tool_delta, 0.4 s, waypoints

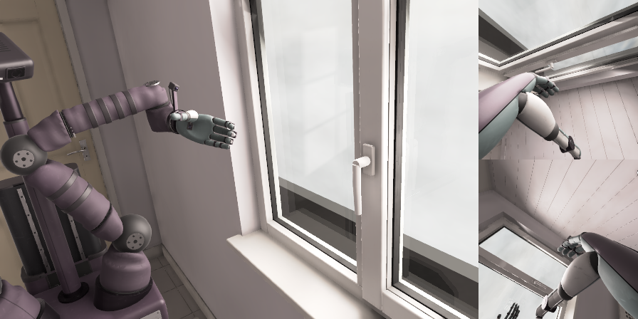R -465 178 438, 82 -6 57, 57 -2 -82, 114, tips 15 -24 137, 21 109 141, 4 109 141, -13 110 136, -28 111 118. L -107 175 793, 16 -17 -97, -93 -36 -9, 114, tips 15 24 137, 21 -109 141, 4 -109 141, -13 -110 136, -28 -111 118. Camera 1607, -4 33 94, 99 13 0

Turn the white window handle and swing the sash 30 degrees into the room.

L492502502493492500482t500489502i500512500m500512500r500512500l501511502
